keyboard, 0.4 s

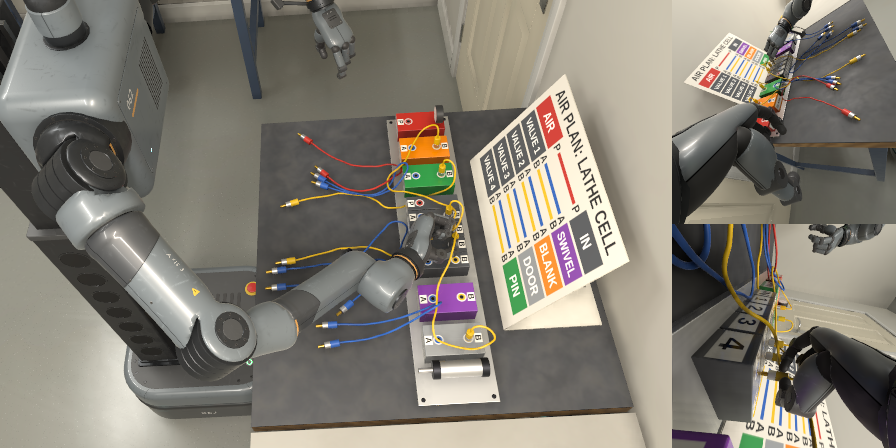R 191 1056 637, 88 41 23, -13 -25 96, 1, tips 15 33 108, 25 56 110, 6 45 63, -14 43 56. L -51 1013 1091, 1 100 1, -60 0 80, 39, tips 17 -8 116, 27 -84 117, 6 -44 75, -13 -40 66. Base. Camera 1137, -4 84 54, 100 5 0

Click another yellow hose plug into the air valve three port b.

R> x1 thumb 1 6 -5 index -1 -5 -6
